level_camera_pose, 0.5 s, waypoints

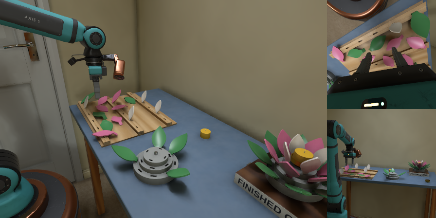R -277 299 785, -2 100 -3, -35 2 94, 57. Camera 406, 1 42 91, 100 -2 0
R431575446498600497465502594057

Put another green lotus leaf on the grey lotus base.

R410574472497600498445500584057
